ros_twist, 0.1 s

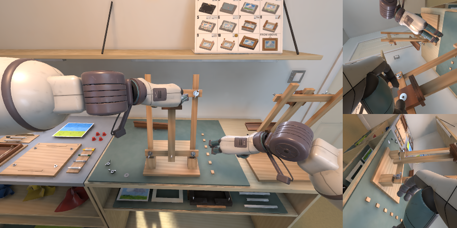R 645 -239 1006, 57 -15 -81, 29 96 3, 78, tips 21 9 153, 34 107 155, 9 107 154. L 686 12 1247, 94 -3 -34, 1 100 -5, 18, tips 24 -32 134, 25 -85 135, 9 -55 93. Base. Head 0 30. Camera 218 -1 1443, 87 0 -50, 0 -100 0

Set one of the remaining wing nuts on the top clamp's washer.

right_twist: {linear: {x: 0.000, y: 0.000, z: 0.000}, angular: {x: 0.00, y: 0.00, z: 0.00}}
right_gripper: {position: 0.078}
right_thumb: {thumb_x: 0.000, thumb_y: 0.000, thumb_z: 0.000}
right_index: {index_x: 0.000, index_y: 0.000, index_z: 0.000}
right_middle: {middle_x: 0.000, middle_y: 0.000, middle_z: 0.000}
left_twist: {linear: {x: -0.070, y: 0.143, z: -0.050}, angular: {x: -0.34, y: 0.65, z: 0.05}}
left_gripper: {position: 0.016}
left_thumb: {thumb_x: 0.000, thumb_y: 0.000, thumb_z: 0.000}
left_index: {index_x: 0.000, index_y: 0.000, index_z: 0.000}
left_middle: {middle_x: 0.000, middle_y: 0.000, middle_z: 0.000}
cmd_vel: {linear: {x: 0.000, y: 0.000}, angular: {z: 0.00}}
head: {pan: 0.00, tilt: 0.00}
